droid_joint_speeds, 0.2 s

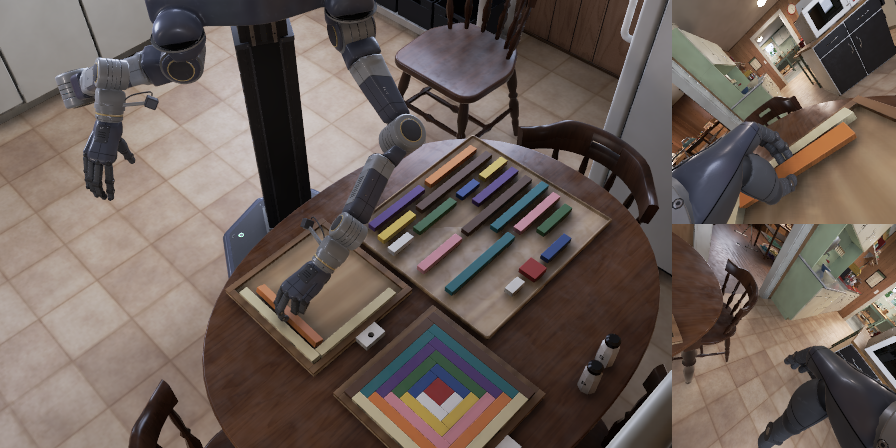R joints 100 75 -55 129 70 -102 43, 332 -401 264, 0 0 -100, 88 -48 0, 96, tips 15 -12 123, 21 106 124, 4 106 125, -13 107 122, -28 104 102. L joints 11 59 -73 49 95 -32 -49, 636 -76 33, 18 -30 -94, -47 81 -35, 21, tips 15 -29 124, 24 -65 125, 7 -65 125, -10 -43 56, -22 -42 51. Torso joints 514. Base. Camera 1575 -97 1434, -64 10 -76, 21 98 -5

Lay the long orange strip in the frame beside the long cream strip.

[0.00, 0.00, 0.00, 0.00, 0.00, 0.00, 0.00, 0.00, 0.000, 0.000, 0.000, 0.000, 0.000, 0.000, 0.000, 0.000, 0.000, 0.000, 0.000, 0.000, 0.000, 0.000, 0.000, 0.00, 0.00, 0.00, 0.00, 0.00, 0.00, 0.00, 0.73, -0.001, 0.016, 0.001, 0.001, -0.014, 0.000, 0.001, -0.015, 0.001, 0.000, 0.000, 0.000, 0.000, 0.000, 0.000, 0.000, 0.000, 0.000, 0.00]
